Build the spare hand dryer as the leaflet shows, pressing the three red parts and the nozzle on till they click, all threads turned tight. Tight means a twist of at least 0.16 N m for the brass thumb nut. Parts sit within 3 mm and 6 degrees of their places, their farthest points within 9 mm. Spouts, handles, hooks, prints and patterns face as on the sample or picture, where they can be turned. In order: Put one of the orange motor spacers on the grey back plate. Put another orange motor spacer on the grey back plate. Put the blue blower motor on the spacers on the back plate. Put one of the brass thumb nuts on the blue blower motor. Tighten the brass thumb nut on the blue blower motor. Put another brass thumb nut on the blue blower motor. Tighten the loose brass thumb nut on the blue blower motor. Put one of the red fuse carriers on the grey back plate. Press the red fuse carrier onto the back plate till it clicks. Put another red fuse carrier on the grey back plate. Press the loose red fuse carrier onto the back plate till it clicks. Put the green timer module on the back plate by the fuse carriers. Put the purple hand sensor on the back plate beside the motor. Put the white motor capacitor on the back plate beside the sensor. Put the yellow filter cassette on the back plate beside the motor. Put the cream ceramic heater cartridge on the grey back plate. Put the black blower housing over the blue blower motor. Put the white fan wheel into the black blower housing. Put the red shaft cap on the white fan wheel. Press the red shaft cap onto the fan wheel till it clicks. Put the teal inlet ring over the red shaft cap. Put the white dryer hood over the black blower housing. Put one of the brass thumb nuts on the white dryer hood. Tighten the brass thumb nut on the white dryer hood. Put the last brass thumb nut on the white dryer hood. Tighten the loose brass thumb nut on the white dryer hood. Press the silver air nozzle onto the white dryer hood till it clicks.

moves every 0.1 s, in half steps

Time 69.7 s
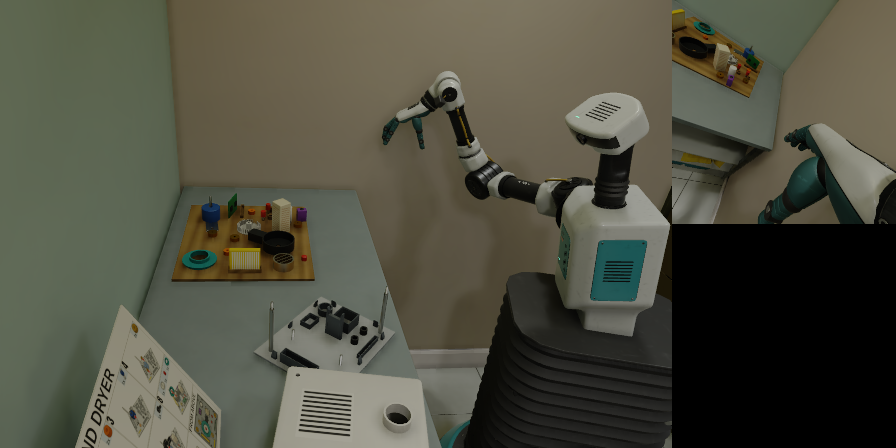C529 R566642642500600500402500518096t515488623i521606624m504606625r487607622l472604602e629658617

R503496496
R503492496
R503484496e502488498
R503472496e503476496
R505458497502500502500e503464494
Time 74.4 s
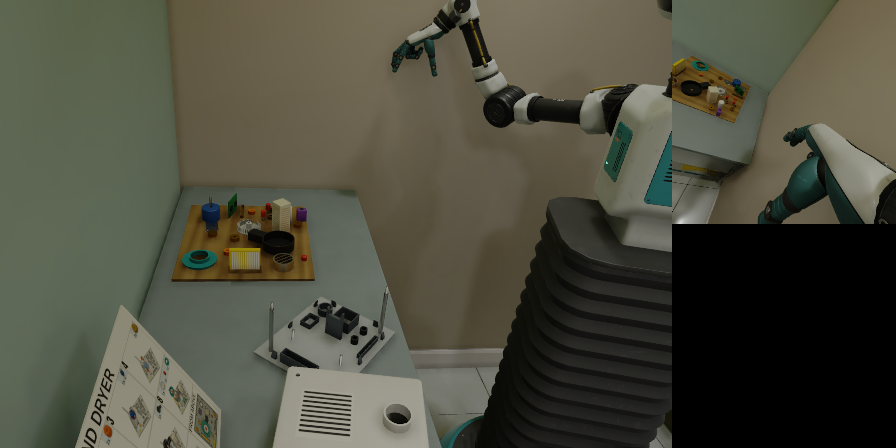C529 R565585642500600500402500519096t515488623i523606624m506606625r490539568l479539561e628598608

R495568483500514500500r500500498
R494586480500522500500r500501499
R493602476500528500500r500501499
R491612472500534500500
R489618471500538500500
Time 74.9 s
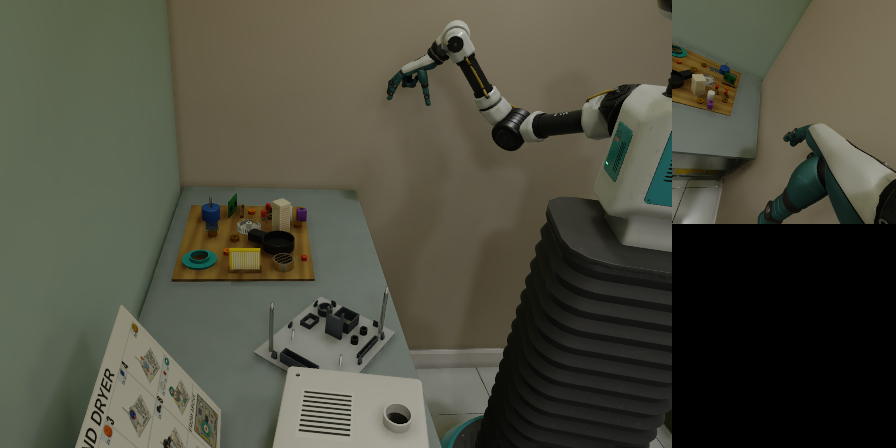C529 R563608638500600500407500537096t515488623i523606624m506606625r490540567l479539560e638615606

R489616471500540500500
R489614471500538500500
R491614472500536500500
R493604476502532498500
R492592478502526498500
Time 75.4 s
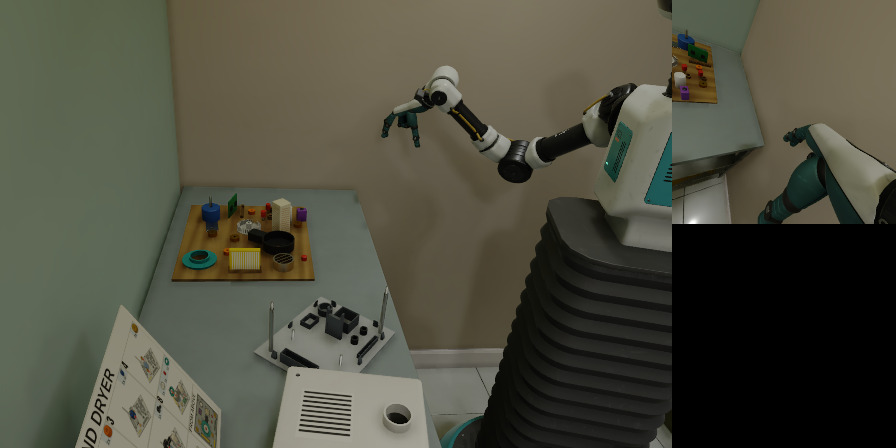C529 R561637632500600500424500565096t515488623i523606624m506606625r490540566l479539560e641634593

R494576480500518500500
R495564485500512500500
R498538491
R499514494
R503498496500502500500
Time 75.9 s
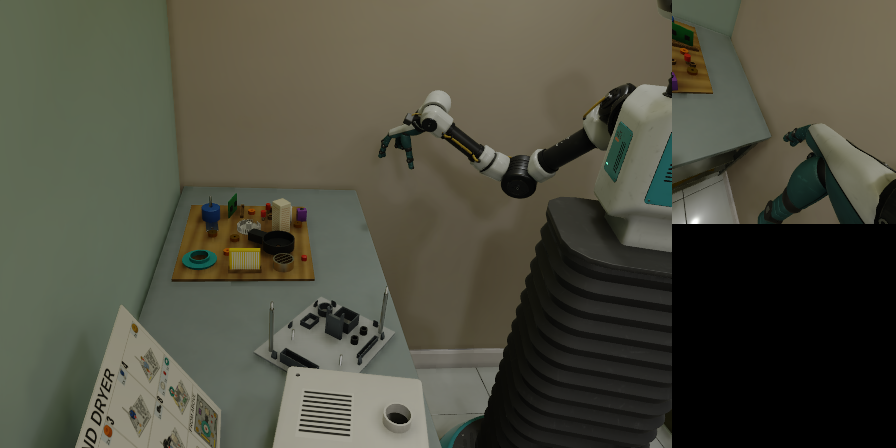C529 R559651629500600500430500572096t515488623i523606624m506606625r490540566l479539560e642640585

hold
hold
B500499501
B501497507
B502494516
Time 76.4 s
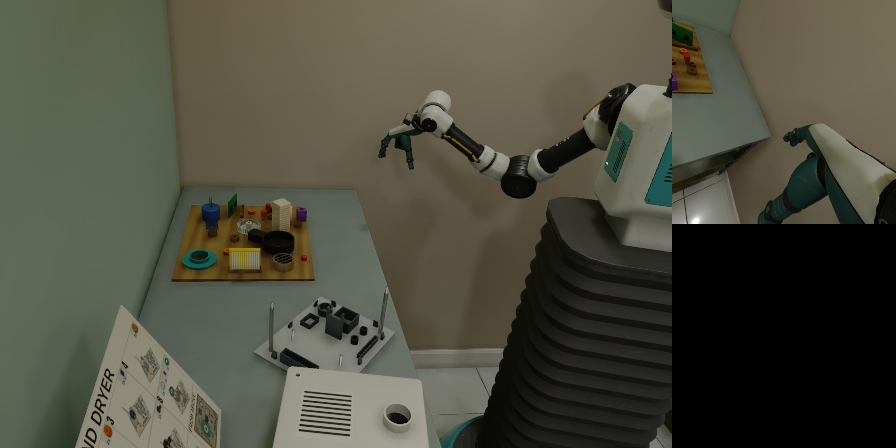C529 R559651628501600500430500572096t515488623i523606624m506606625r490540566l479539560e641640585

R500496500 B504491526
B506487535
B507483543
B508480552
B510478560
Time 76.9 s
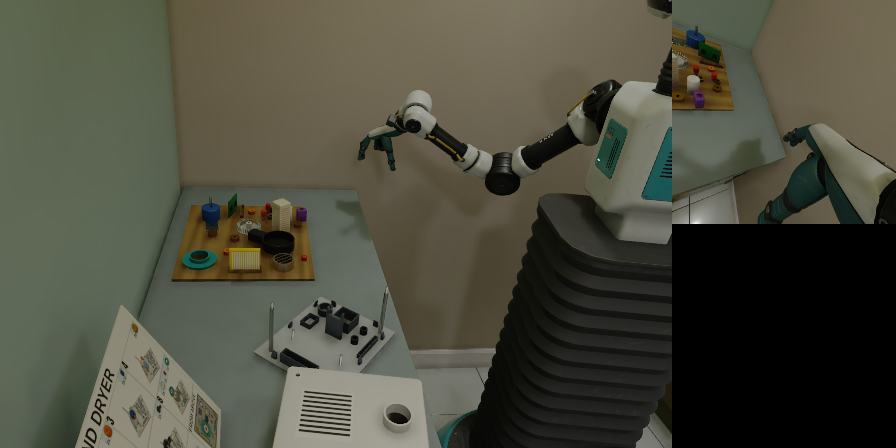C529 R540651620501600500422501562096t515488623i523606624m506606625r490540566l479539560e628640588

B512475566
B512473572
B513471578
B514470581
B515469583
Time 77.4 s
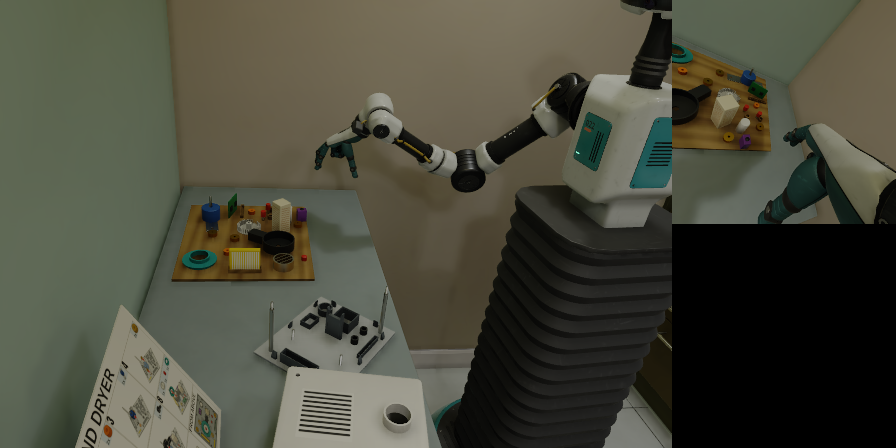C529 R508651597501600500408501540096t515488623i523606624m506606625r490540566l479539560e601640589

B515469585
B515468587
B515468586
B514469583
B514470581
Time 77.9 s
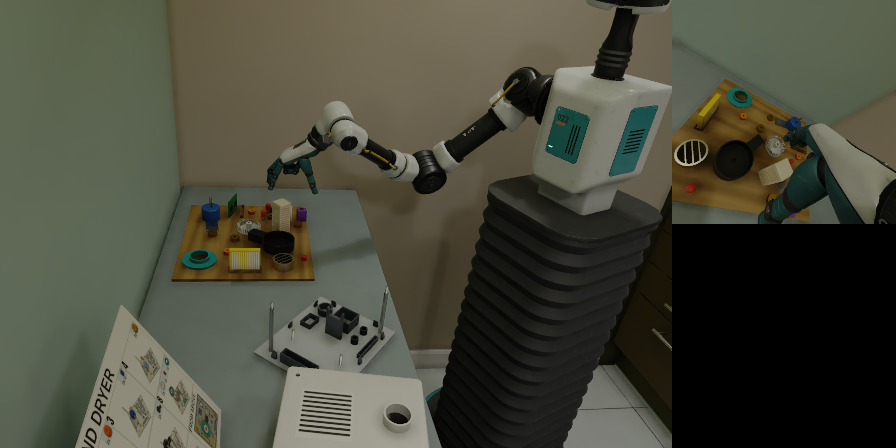C529 R480651560501600500401501510096t515488623i523606624m506606625r490540566l479539560e571640580

B513471578
B513473572
B511476565
B510479558
B508481552
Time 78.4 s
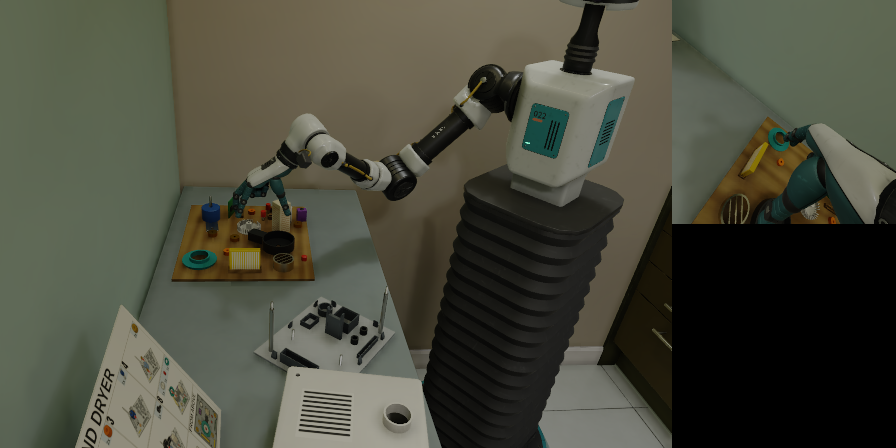C529 R465651524501600500401501485096t515488623i523606624m506606625r490540566l479539560e549640567

B507484543
B505487534
B504490525
B502494516
hold
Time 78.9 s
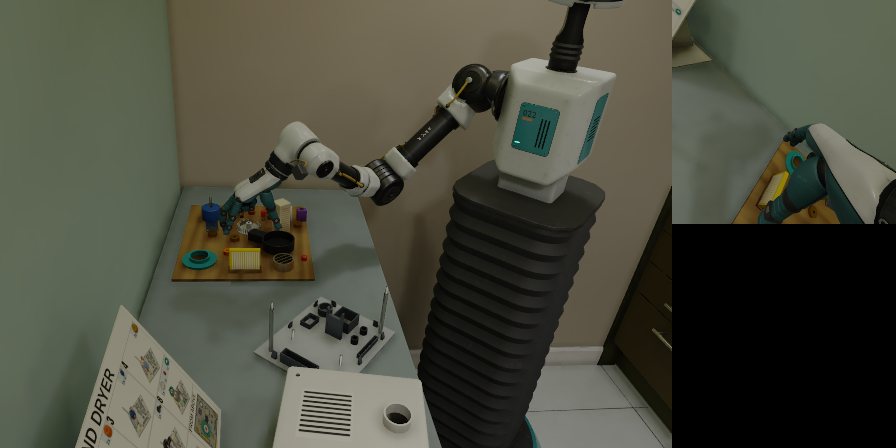C529 R462651507501600500404501473096t515488623i523606624m506606625r490540566l479539560e540640559

hold
hold
hold
hold
hold
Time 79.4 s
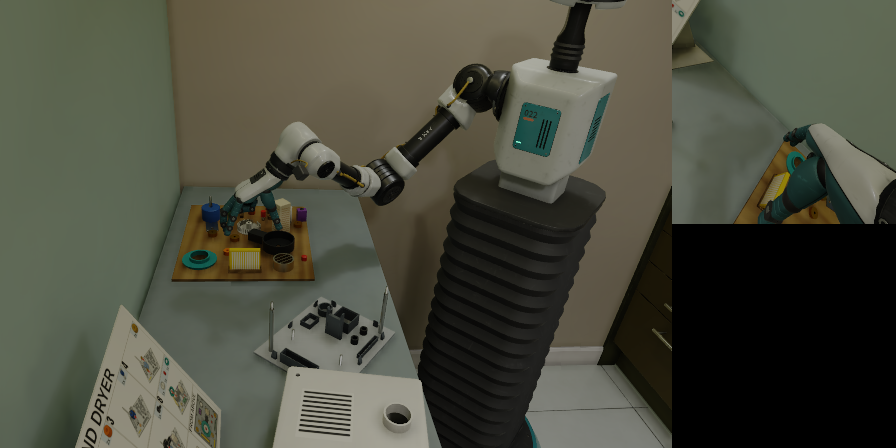C529 R463651507500600500404501473096t515488623i523606624m506606625r490540566l479539560e540640559

hold
hold
hold
E497501
E481504
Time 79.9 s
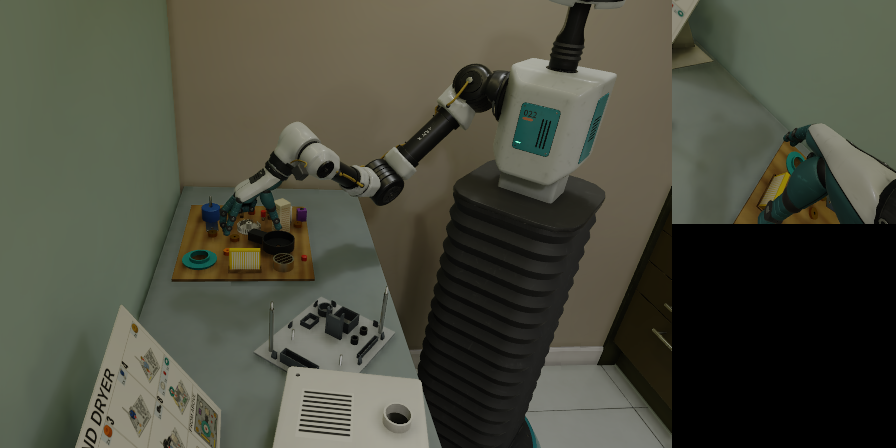C529 R463651507500600500404501473096t515488623i523606624m506606625r490540566l479539560e540640559

E452511
E417519
E386527
R503496501 E365531
E357533
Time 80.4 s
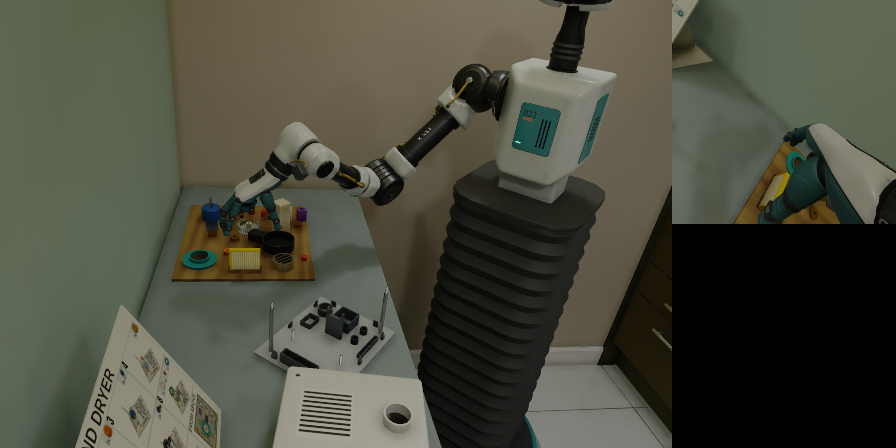C529 R462651507500600500404501473096t515488623i523606624m506606625r490540566l479539560e540640559

E364531
E385527
E418519
hold
hold
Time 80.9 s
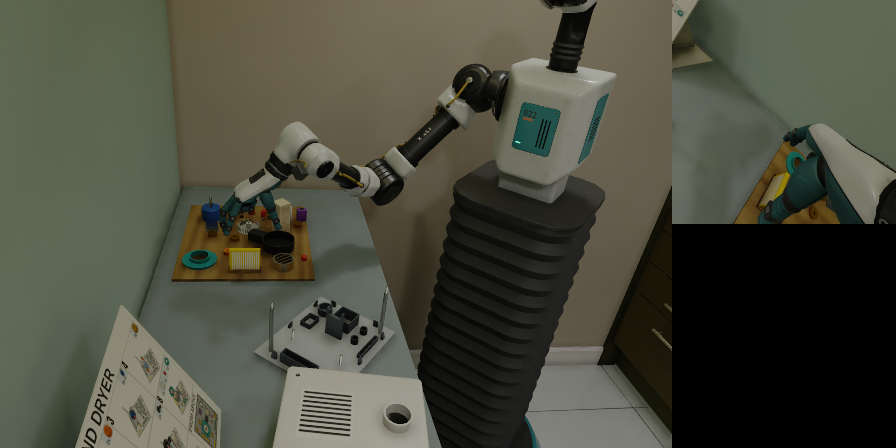C529 R462651507500600500404501473096t515488623i523606624m506606625r490540566l479539560e540640559

hold
hold
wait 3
R490510520500506500500t500510501i500486501m500489500
R478528542500514500500t500512501i500485501m500488500
R464544563500528500500t500513501i501487500m500488500
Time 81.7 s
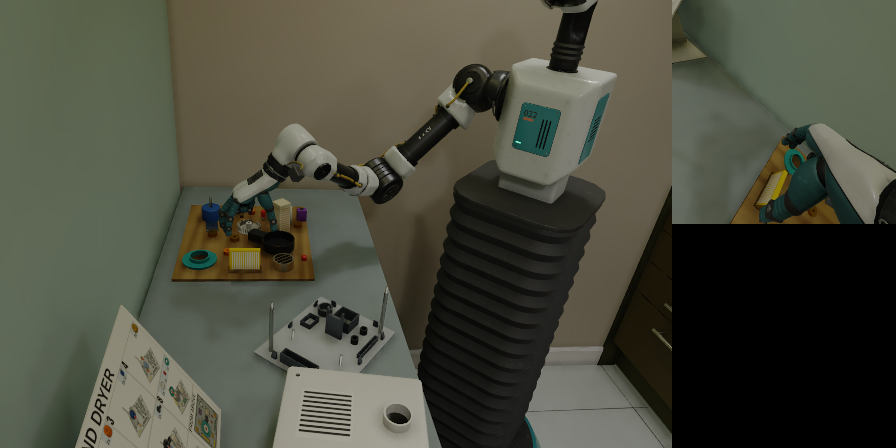C529 R460654511501600501403501477085t515496624i523594626m506598625r490540566l479539560e540640563

R459550572499538502500t500512500i501489500m500488500
R455556579499548502500t500513500i500488500m500488500
R453556580499552502500t500512500i500488500m500488500
R456554575500548500500t500511500i500488500m500488500
R460548570502542501500t500510500i500493500m500488500
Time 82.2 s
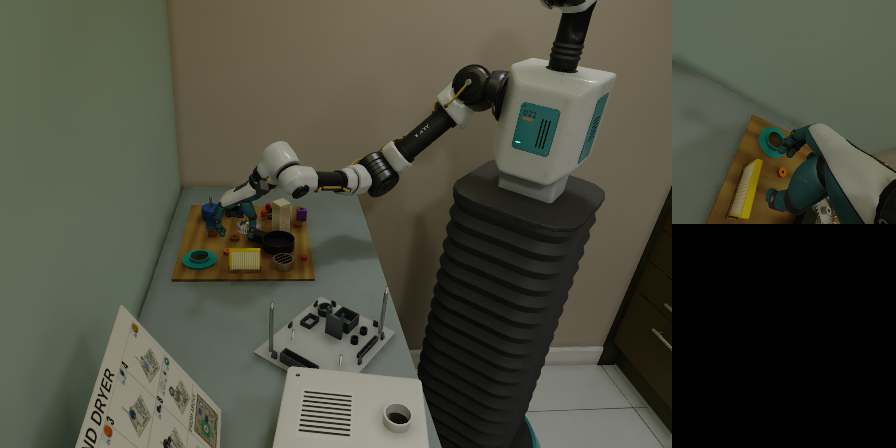C529 R449668530501600500401501516049t515514624i524576625m506580625r490540566l479539560e538639570

R465544559501532502500t500510500i500495500m500493500
R473538546499524502500t500502500i500496500m500495500
R483534533499516502500t500503500i500497500m500497500
R490528522500510500500t500503499i500497499m500497499
R497518510t501516496i499492498m500492497r500500497l500500498
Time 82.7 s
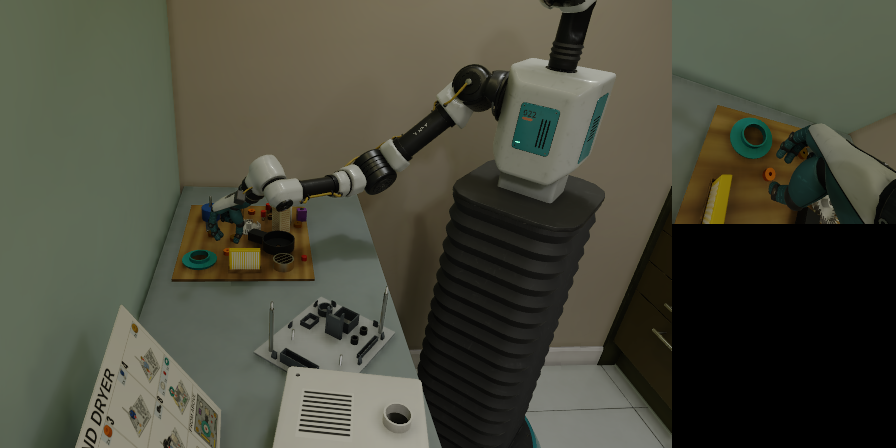C529 R442679541500600500406500535033t515522624i524569625m506570625r490540566l479539560e537638570

R501504502t500505499i500498499m500497499r500500499l500500499
Rt501512497i499495499m500494498r500501498l500501498
Rt499493502i500505501m500504502r500500501l500500501
hold
hold
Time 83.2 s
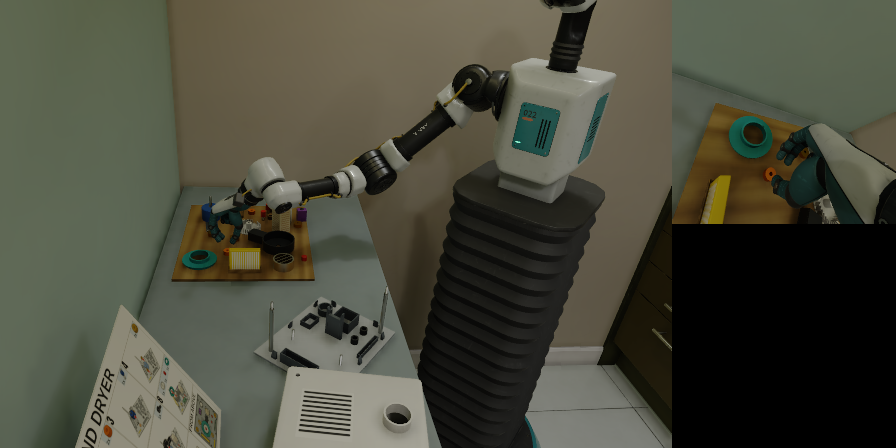C529 R442680541500600500406500535025t515528624i523568625m506568625r490540565l479539559e537638570

hold
R504492499
R506492500
hold
hold
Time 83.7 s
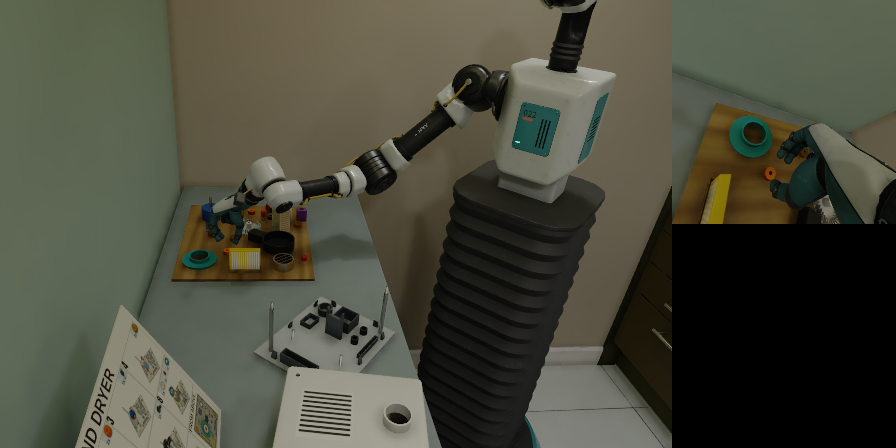C529 R442679541500600500406500535030t515524624i523570625m506570625r490540566l479539559e537638570

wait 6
R502508501
R501520502501500502500
R504530501
R504532501
R502526499
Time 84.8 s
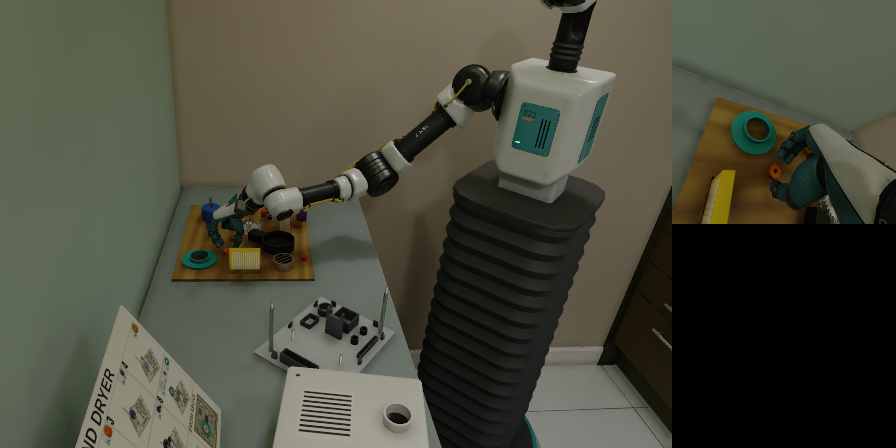C529 R442685541500600500406499535030t515524624i523570625m506570625r490540566l479539559e538639569

R502518501
R502508501
hold
hold
hold
Rt500505500i500496500m500495500
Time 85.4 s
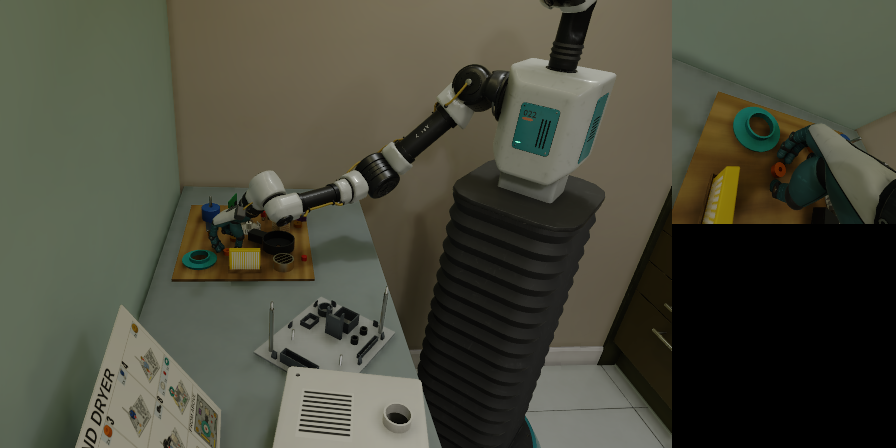C529 R442688541499600500406499535030t515524624i523570625m506570625r490540566l479539559e539640568

hold
Rt500505500m500495500
Rt500504500i500496500m500495500
Rt500504500m500495500
Ri500496500m500495500
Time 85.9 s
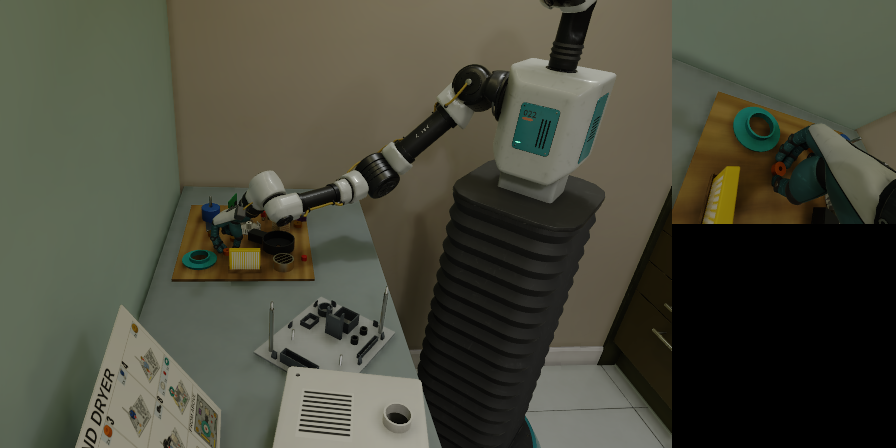C529 R442688541499600500406499535016t515531624i523563625m506561626r490540566l479539559e539640568

Rt500504500i500496500m500495500
Rt500499500i500496500m500499500
Rt501504499i500499500m500498499
Rt501511497i500498499m500496498r500501498l500500498
Rt502517495i499496498m500493497r500500497l501500497
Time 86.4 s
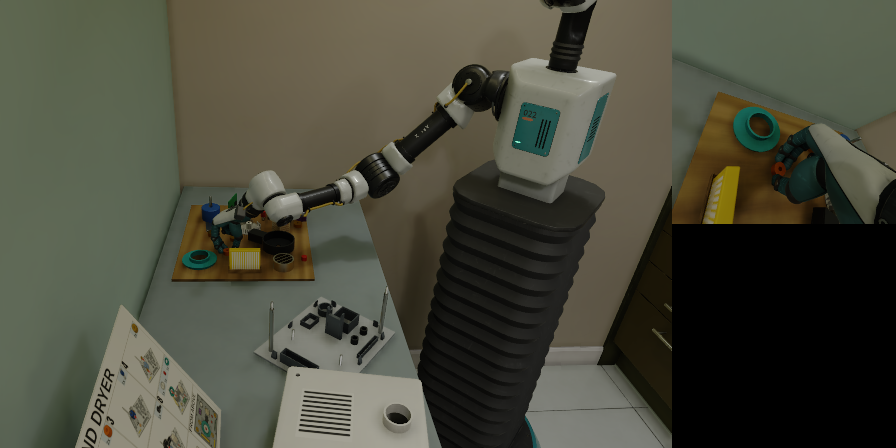C529 R442688541499600500406499535013t515533624i524562625m506559626r490540565l479539558e539640568

Rt501512496m500494497
Rt501511497i499494498m500493497r500500497l501501497
Ri499493498r500500497
Rt500512496l500500498
R502498499r500500497l500500498
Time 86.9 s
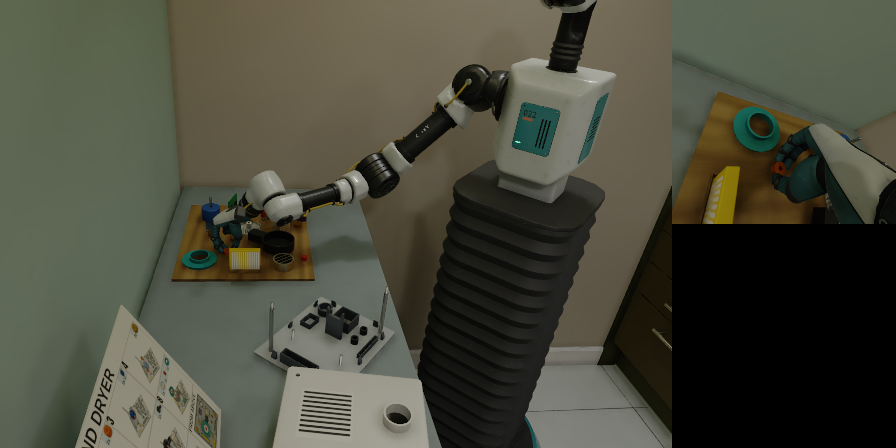C529 R442688541499600500406499535012t515533624i524562625m506559625r490540561l479540555e539640568

Rt501513496l500500498
Rm499493497r500501497l500501498
Rt501514496l500501498
Ri499493498
Rr500501499l500501499
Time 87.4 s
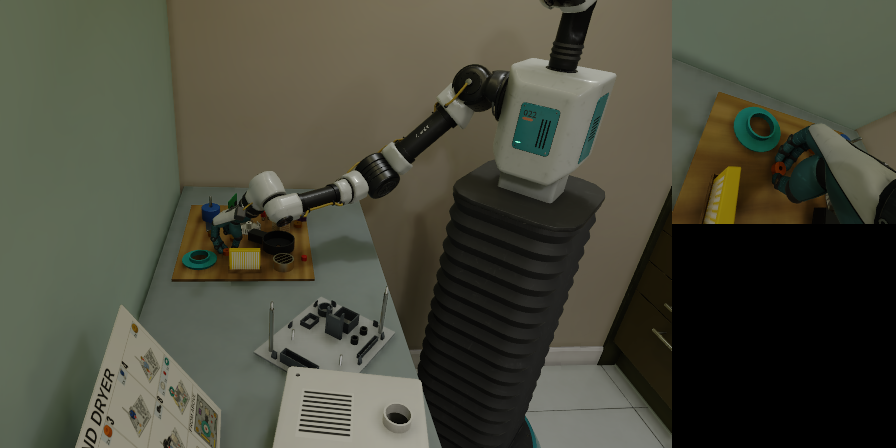C529 R442688541499600500406499535011t515534624i524561625m506559625r490541557l478541552e539640568

R504492501l500501499
R504472501r499501499
R502446501
R502416499500498500500
R505400495500494500500r500501499
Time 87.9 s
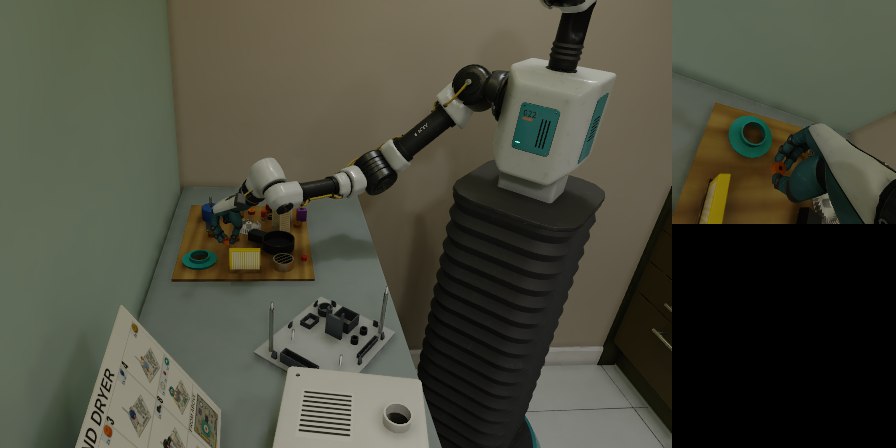C529 R442677541499600500406499534011t515534624i524562625m506559625r490542556l478542551e537638570

R518398472500482500500
R533410447500470500500
R549440420500460500500t501516494i498492497m500492496r500501500
R560466405502454501500
R564484395500448500500
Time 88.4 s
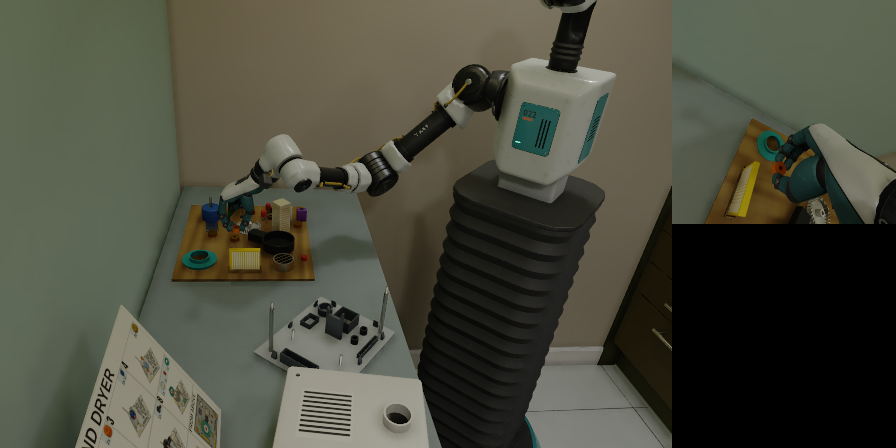C529 R452661524499600501400499505011t515534624i523561625m506559625r490543556l478542551e538639570

R565486393500444500500t500516495
R564488397500440500500
R564488397500438500500
R563486401500440500500
R563486399498440499500
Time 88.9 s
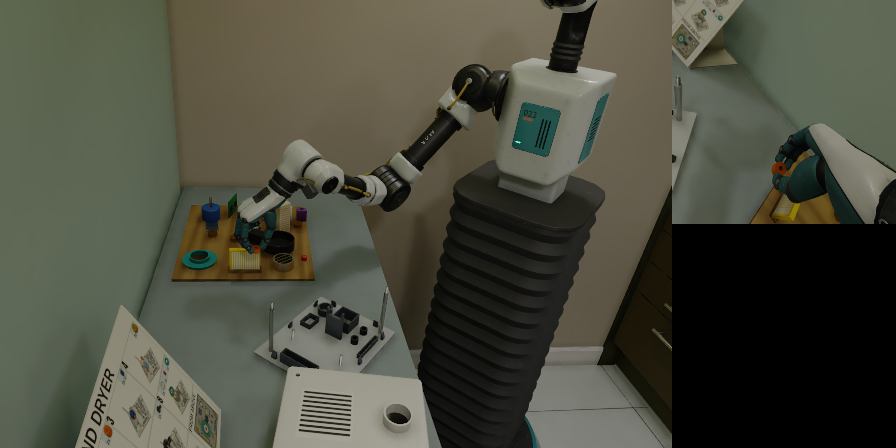C529 R467659499498600501411499455011t515534624i523561625m506559625r490543556l478542551e545644558

R563486399498440499500
R564488397500438500500
R566486396500440500500
R566490396500444500500
R563500401498450499500
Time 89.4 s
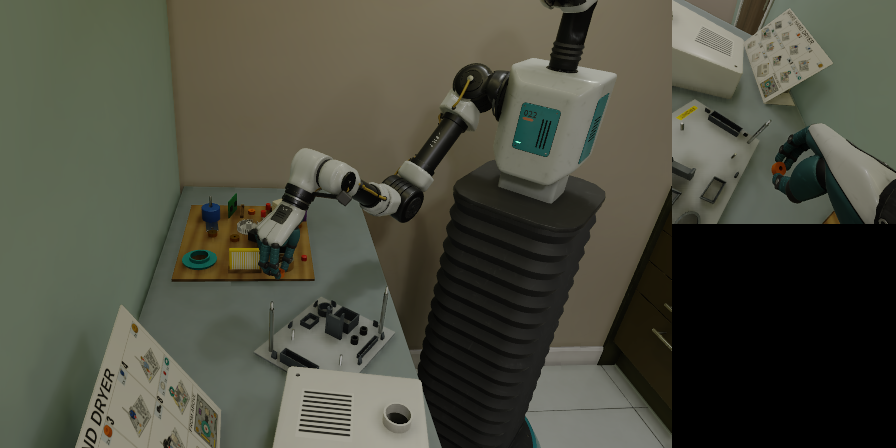C529 R483657473499600500443499418011t515534624i523561625m506559625r490543556l478542551e551643541

R559518408498456499500
R541548435500464500500
R525572463500472500500
R509580490
R504572499
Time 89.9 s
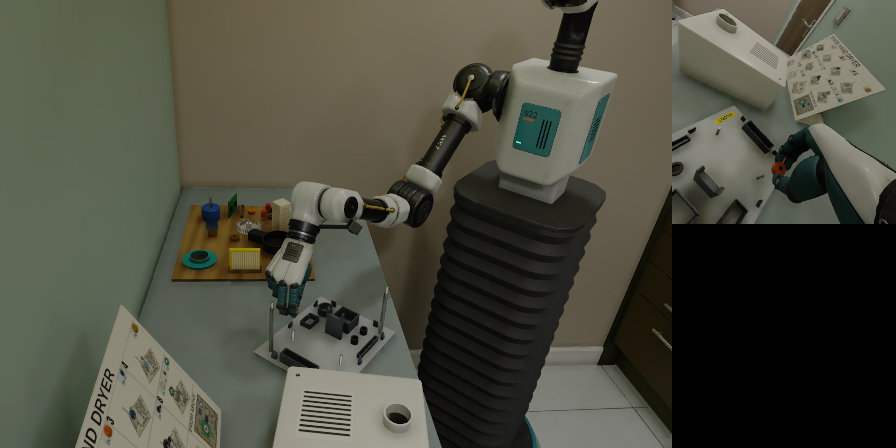C529 R489672461499600500465499406011t515534624i523561625m506559625r490543556l478542551e555642534

R503554503498500501500
R504538501
R504520501
hold
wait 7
R502498499
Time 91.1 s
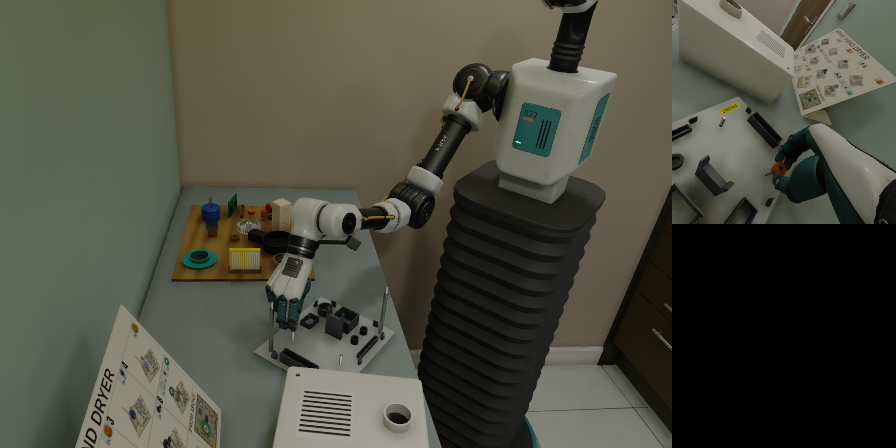C529 R490679461499600499465498406011t515534624i523561625m506559625r490543556l478542551e557644535

R504502499502500501500
R506506500
R504506501
R504508501
R502506501
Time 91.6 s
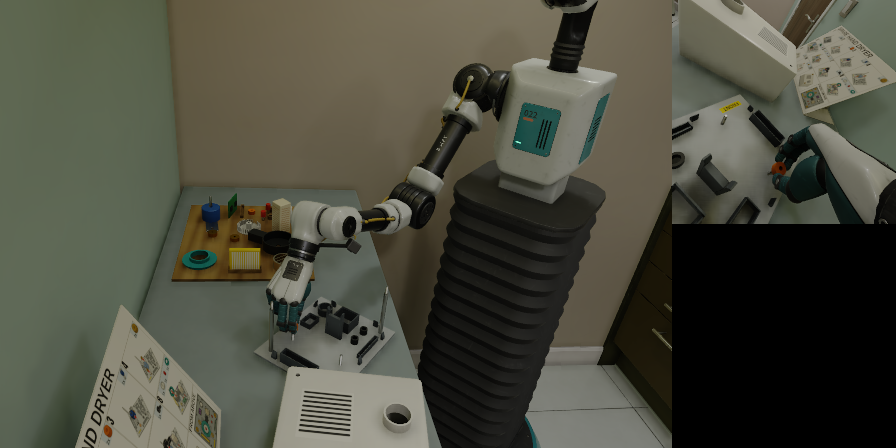C529 R490681461499600499465499406011t515534624i523561625m506559625r490543556l478542551e557644535

R504508501
R502506501
R502508501
R502508499
R504508501
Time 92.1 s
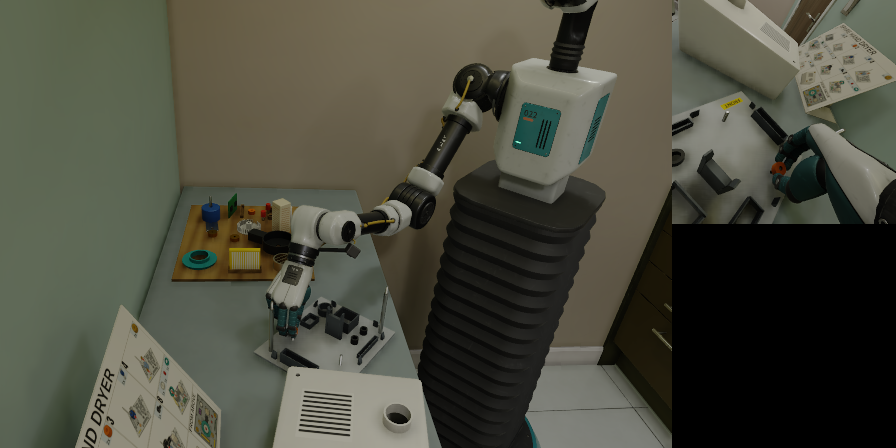C529 R490684461499600499465499406011t515534624i523561625m506559625r490543556l478542551e558644535

R504506501
R502506501
R502506499
R502508501
R504508501
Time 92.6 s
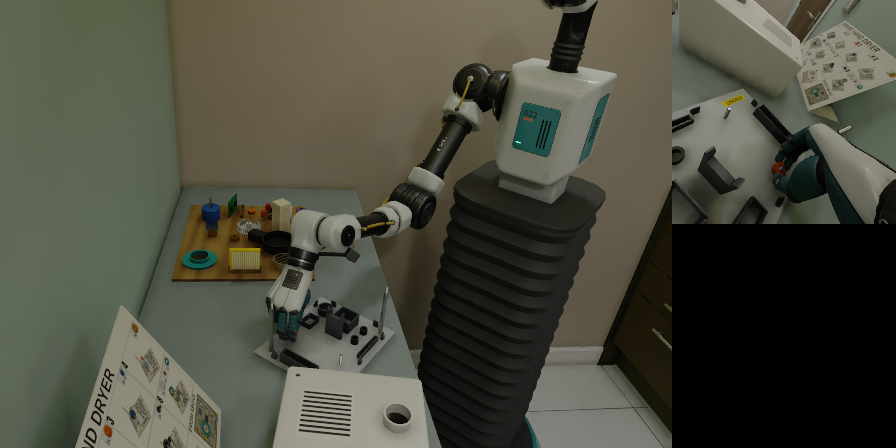C529 R490687461499600499465499406011t515534624i523561625m506559625r490543556l478542551e558644535

R502508501
R502506499
R502504499
R504502501i499492498m500493497
hold
